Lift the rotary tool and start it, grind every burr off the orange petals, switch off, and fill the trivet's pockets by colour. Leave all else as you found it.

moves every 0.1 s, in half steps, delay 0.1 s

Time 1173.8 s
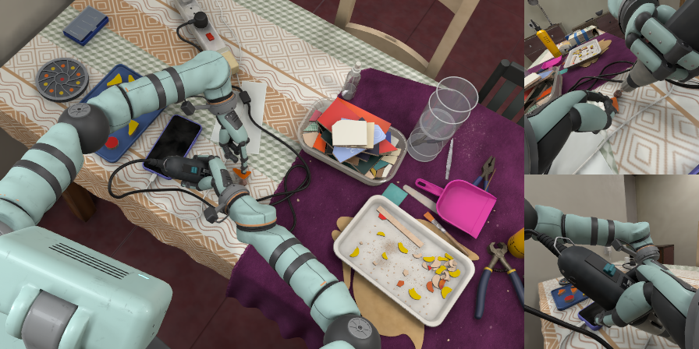C564 R485770378418552525512473596014t509514606i516545602m504535593e557736286 L505786396474592471413491549000t527435580i524408603m504466554e441731378

hold
Li494511503
Li494511502
hold
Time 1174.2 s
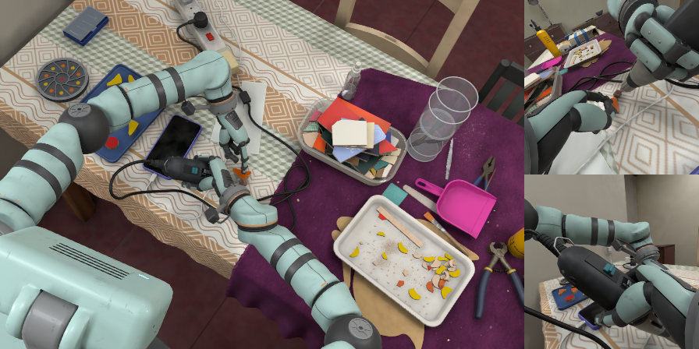C564 R486770378418552524511473596014t509514606i516545602m504535593e557736286 L505786395474592471413491549000t527435580i524408603m504466554e441731378

Li494509502
Li494510503
hold
hold
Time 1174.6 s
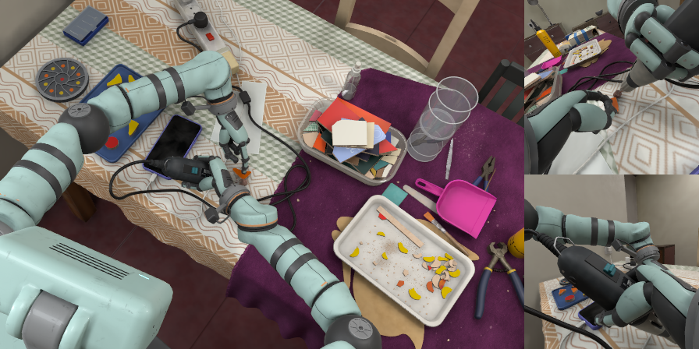C564 R486770378418552524511473596014t509514606i516545602m504535593e557736286 L505786395474592472413491549000t527435580i524408602m504466554e441731378

hold
R503496500
hold
hold
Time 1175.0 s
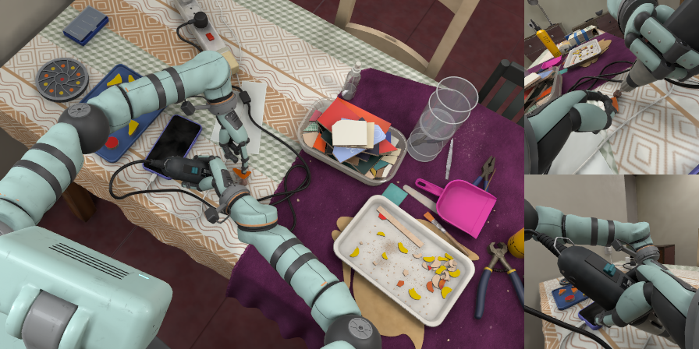C564 R486770378418552524512473596014t509514606i516545602m504535593e557736286 L505786396474592472413491549000t527435580i524408602m504466554e441731378

hold
hold
hold
hold
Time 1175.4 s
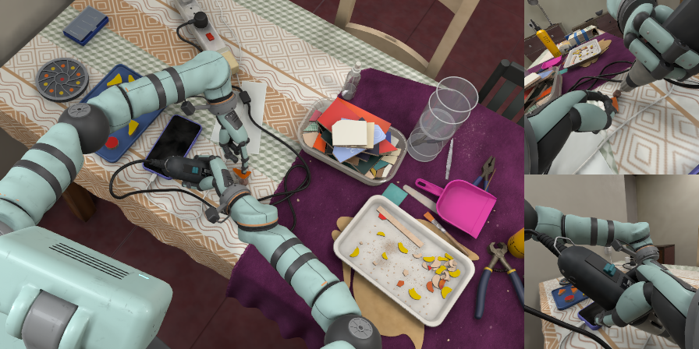C564 R486770378418552524512473596014t509514606i516545602m504535593e557736286 L505786396474592472413491549000t527435580i524408602m504466554e441731378

hold
Li493510503
hold
R501498502
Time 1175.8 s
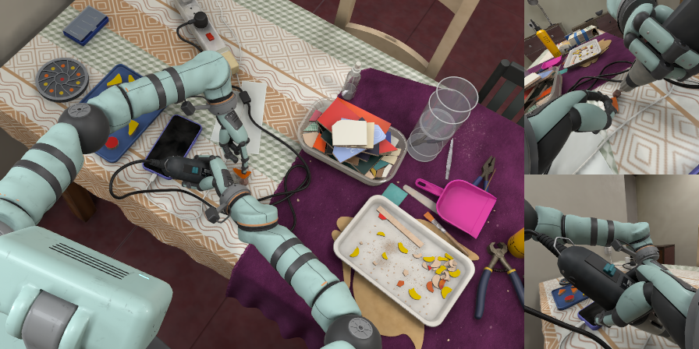C564 R486770378418552524512473596014t509514606i516545602m504535593e557736286 L505786396474592472413491549000t527435580i524408602m504466554e441731378

hold
R502496499
hold
hold
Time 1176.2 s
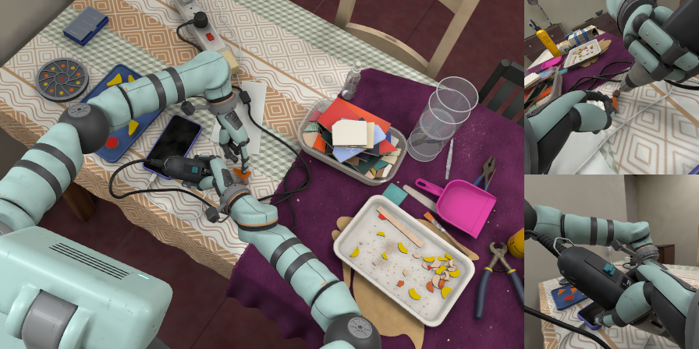C564 R486770378418552525512473596014t509514606i516545602m504535593e557736286 L505786396474592472413491549000t527435580i524407602m504466554e441731378

hold
hold
Li494511503
hold
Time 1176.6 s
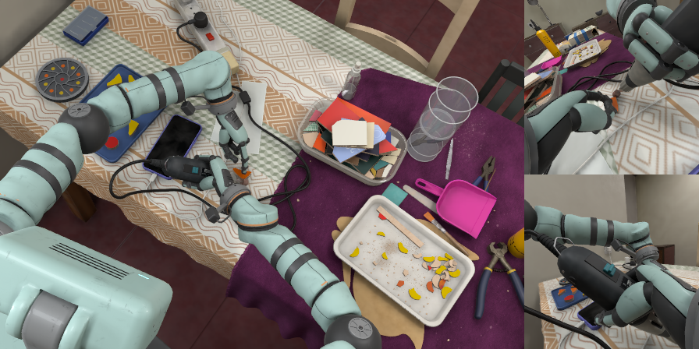C564 R486770378418552524512473596014t509514606i516545602m504535593e557736286 L505786396474592472413491549000t527435580i524407602m504466554e441731378

hold
R501496502
hold
hold
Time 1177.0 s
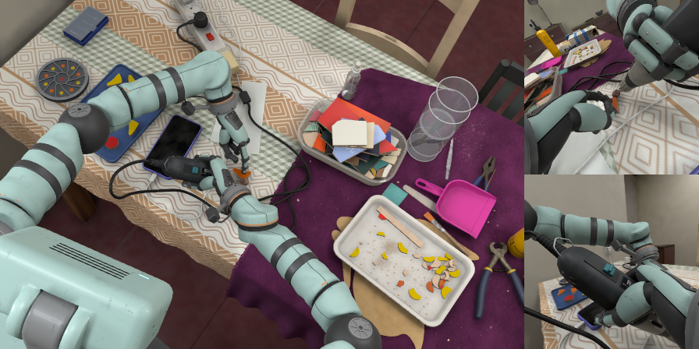C564 R486770378418552525512473596014t509514606i516545602m504535593e557736286 L505786395474592472413491549000t527435580i524408602m504466554e441731378

hold
hold
R502498499
hold
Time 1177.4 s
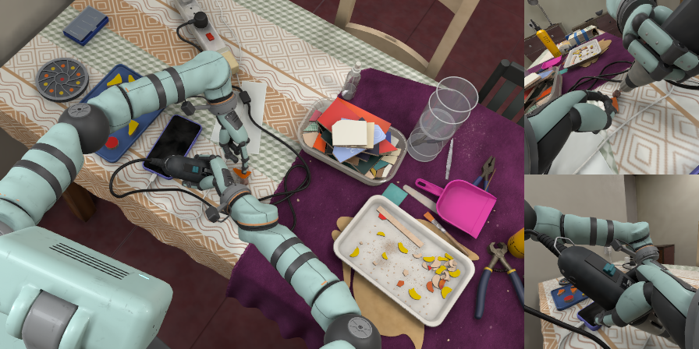C564 R486770378418552525512473596014t509514606i516545602m504535593e557736286 L505786396474592472413491549000t527435580i524408602m504466554e441731378

hold
hold
R501496502
hold
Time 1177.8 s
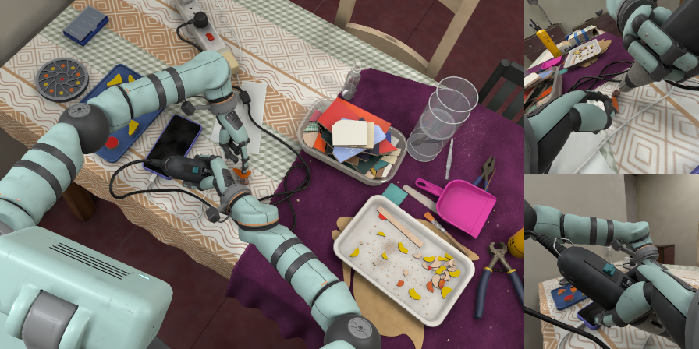C564 R486770378418552525512473596014t509514606i516545602m504535593e557736286 L505786396474592472413491549000t527435580i524408602m504466554e441731378

hold
hold
R502496499
Li493511503
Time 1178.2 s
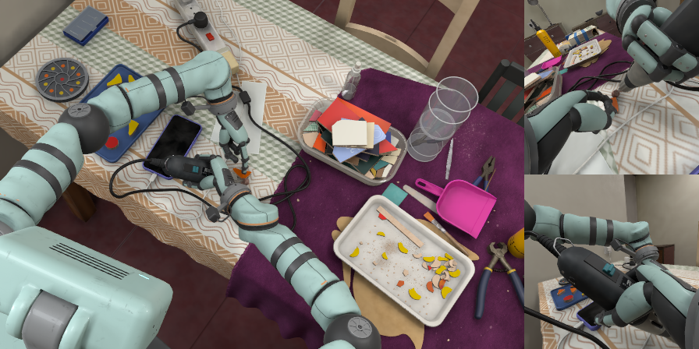C564 R486770378418552525512473596014t509514606i516545602m504535593e557736286 L505786396474592472413491549000t527435580i524408602m504466554e441731378

hold
hold
R500496500500498500500
R502496499
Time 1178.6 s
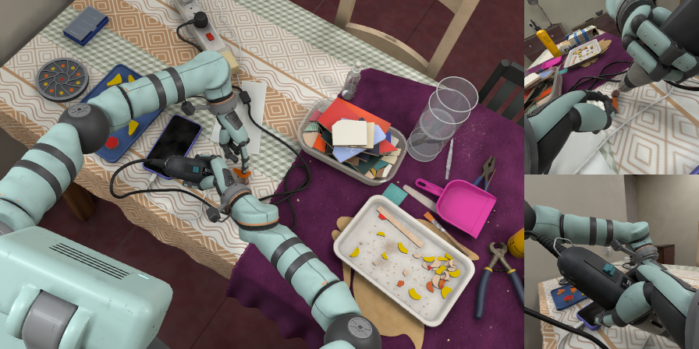C564 R486770378418552525512473596014t509514606i516545602m504535593e557736286 L505786395474592472413491549000t527435580i524408602m504466554e441731378

hold
hold
hold
hold
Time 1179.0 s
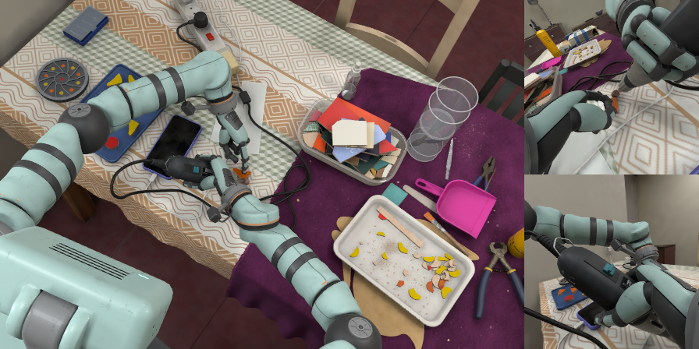C564 R486770378418552524511473596014t509514606i516545602m504535593e557736286 L505786395474592472413491549000t527435580i524408602m504466554e441731378

hold
R501496502
Li494511503
hold
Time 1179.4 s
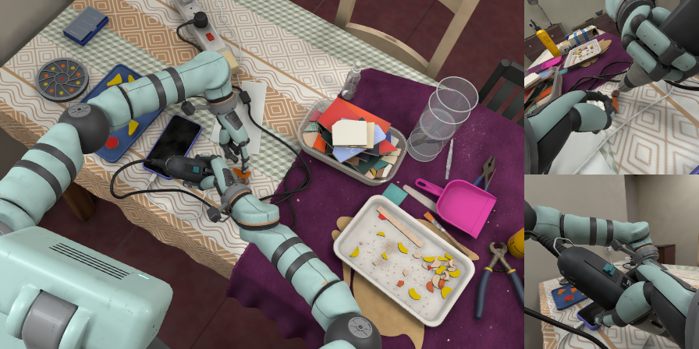C564 R486770378418552524511473596014t509514606i516545602m504535593e557735286 L505786395474592472413491549000t527435580i524408602m504466554e441731378

hold
hold
hold
hold
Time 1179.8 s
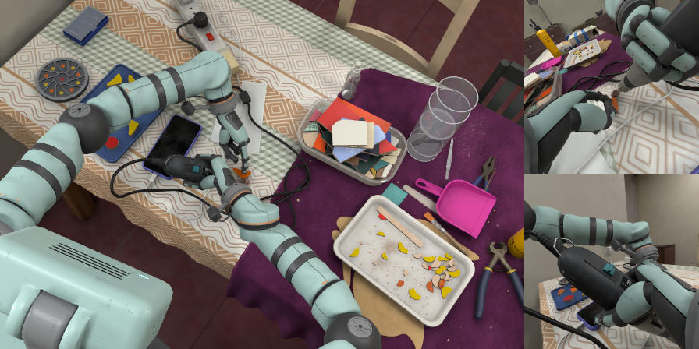C564 R486770378418552524511473596014t509514606i516545602m504535593e557735286 L505786395474592472413491549000t527435580i524408602m504466554e441731378

hold
hold
hold
hold
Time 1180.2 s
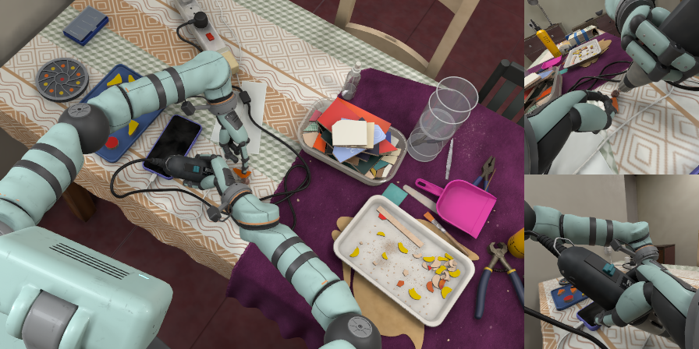C564 R486770378418552524511473596014t509514606i516545602m504535593e557735286 L505786395474592472413491549000t527435580i524408602m504466554e441731378

hold
R502496499500498497500
hold
R502496499500498500500
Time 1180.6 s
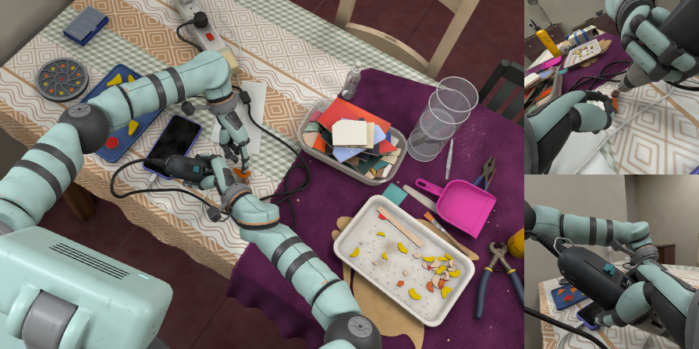C564 R486770378418552524511473596014t509514606i516545602m504535593e557735286 L505786395474592472413491549000t527435580i524408602m504466554e441731378

hold
R502498499500498500500
hold
R502496499500498500500
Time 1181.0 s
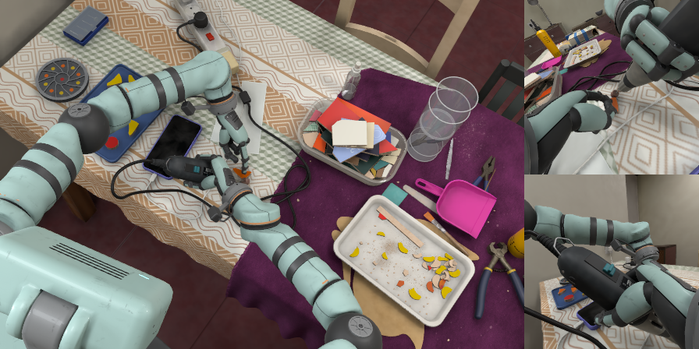C564 R487770378418552523510473596014t509514606i516545602m504535593e557735286 L505786395474592472413491549000t527435580i524408602m504466554e441731378

hold
R502496499500498500500
hold
R502496499500496500500
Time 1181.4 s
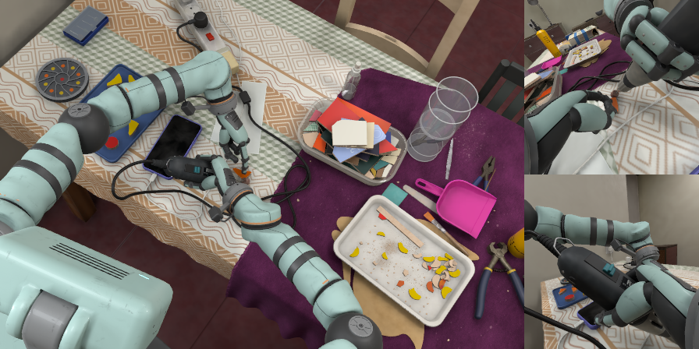C564 R487770378418552523509473596014t509514606i516545602m504535593e557735286 L505786395474592472413491549000t527435580i524408602m504466554e441731378

hold
hold
R500498497
hold
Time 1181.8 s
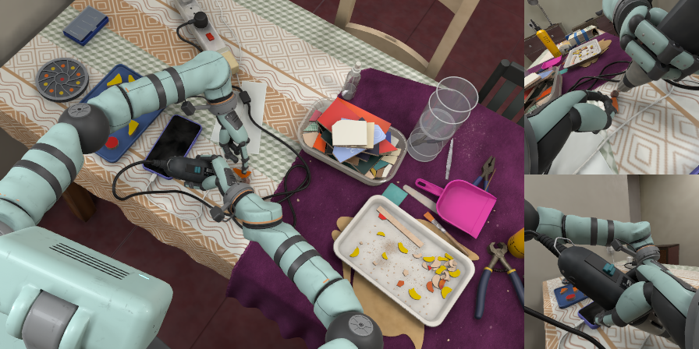C564 R487770378417552522508473596014t510514606i516545602m504535593e557734286 L505786395474592472413491549000t527435580i524408602m504466554e441731378

R502496499500496497500
R502496499
R502496499500498500500
hold
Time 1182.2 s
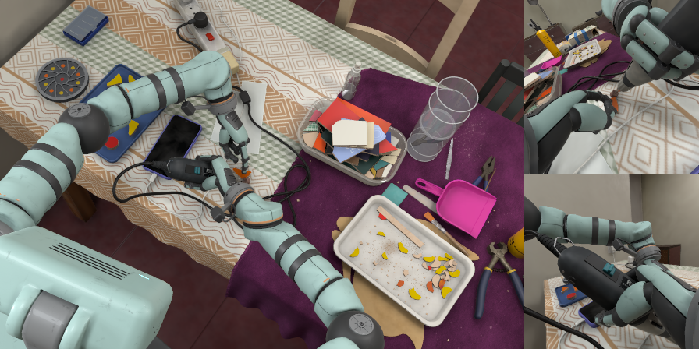C564 R487770377417553520507473596014t509514606i516545602m504535593e558733287 L505786396474592472413491549000t527435580i524408602m504466554e441731378

R502496499500498500500
hold
hold
R502496499500498500500
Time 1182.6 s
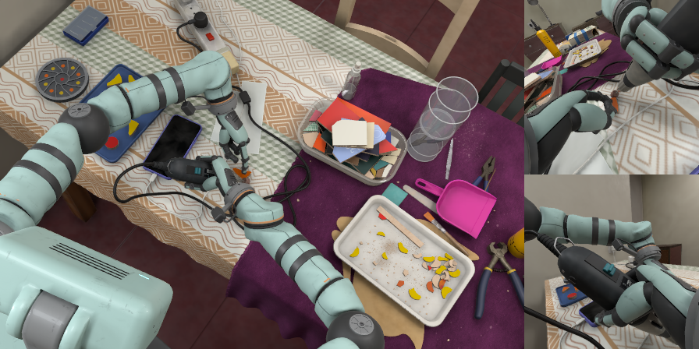C564 R487770377417552520506473596014t509514606i516545602m504535593e558733287 L505786396474592472413491549000t527435580i524408602m504466554e441731378

hold
R502496499500496500500
hold
hold
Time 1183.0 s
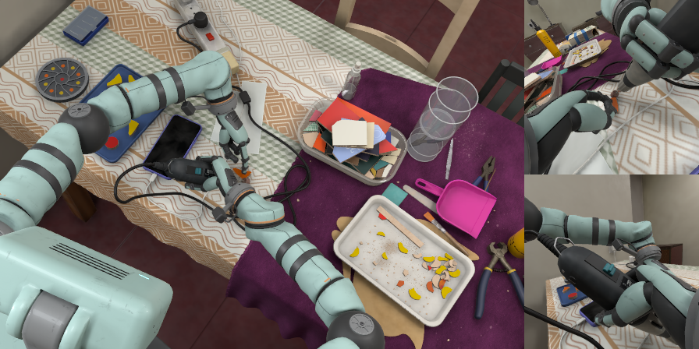C564 R487770377417552519505473596014t510514606i516545602m504535593e558733287 L505786395474592472413491549000t527435580i524408602m504466554e441731378

hold
hold
hold
hold
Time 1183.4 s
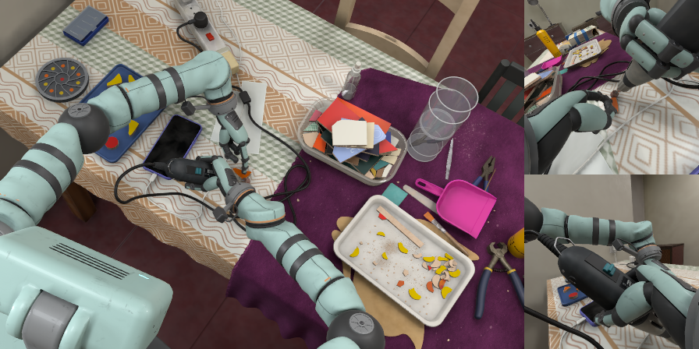C564 R487770377417552519505473596014t510514606i516545602m504535593e558733287 L505786395474592472413491549000t527435580i524408602m504466554e441731378

R502496499
hold
hold
R502496499502498499500
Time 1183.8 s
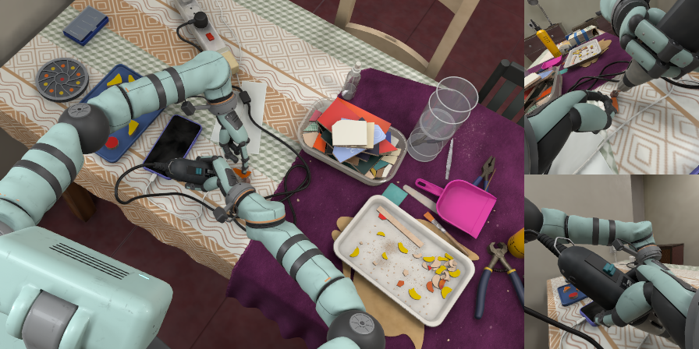C564 R487770377417552519505473596014t510514606i516545602m504535593e558733287 L505786396474592472413491549000t527435580i524408602m504466554e441731378

hold
R502496499500498500500 Li494511504
hold
R502496499500498500500
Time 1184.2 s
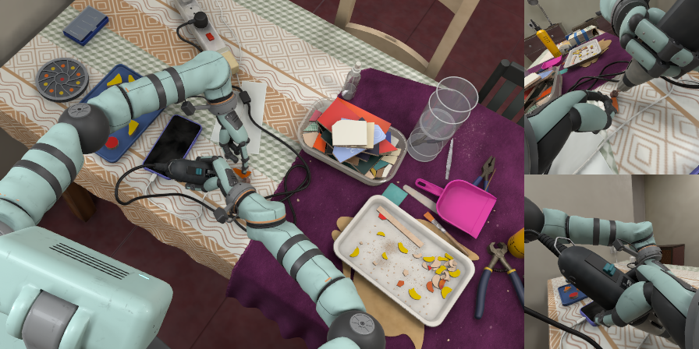C564 R487770377417552518504473596014t510514606i516545602m504535593e558733287 L505786396474592472413491549000t527435580i524408602m504466554e441731378

Li494509503
R502496499499496498500 Li494510503
hold
R502496499
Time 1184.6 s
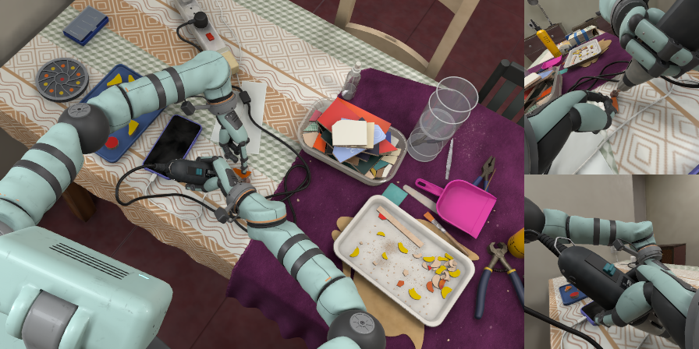C564 R487770376416552517503473596014t510514606i516545602m504535593e558732287 L505786396474592472413491549000t527435580i524408603m504466554e440731378

hold
R502496499502498499500 Li494511503
hold
R502496499500498500500
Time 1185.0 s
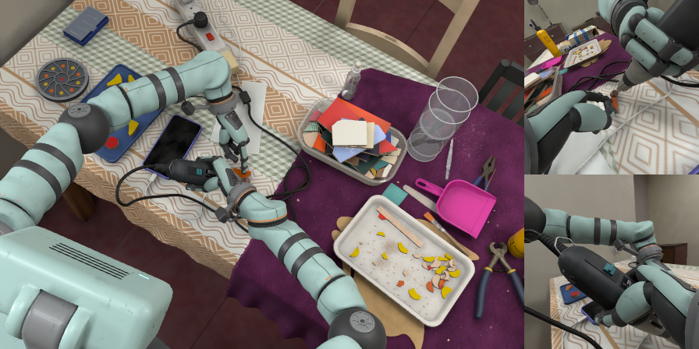C564 R487770376417553516502473596014t510514606i516545602m504535593e558731287 L505786396474592471413491549000t527435580i524408603m504466554e440731378

R503496497 Li494510502
R503496497500498500500
hold
R500496500500498500500 Li494511502
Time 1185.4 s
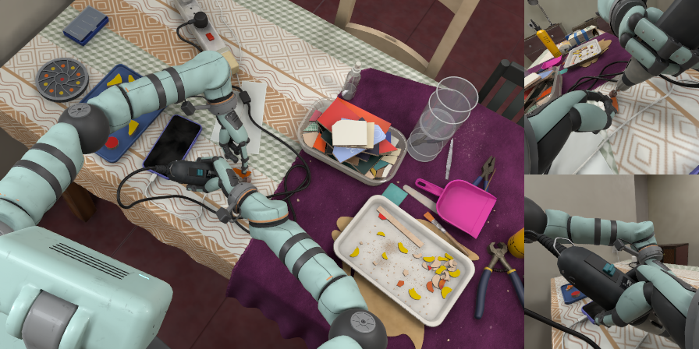C564 R488770376416552516501473596014t509514606i516545602m504535593e558731287 L505786396474592471413491549000t527435580i524408602m504466554e440731378

hold
R502498499500498500500
hold
R502496499502498499500 Li494510503
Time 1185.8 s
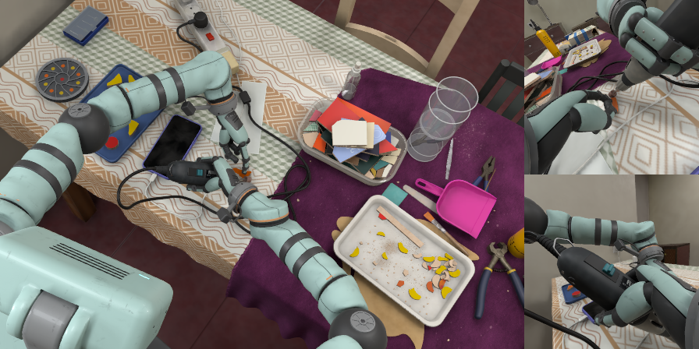C564 R488770376416552515501473596014t509514606i516545602m504535593e558731287 L505786395474592472413491549000t527435580i524408601m504466554e441731378

hold
R502496499500498500500
hold
Li494510504
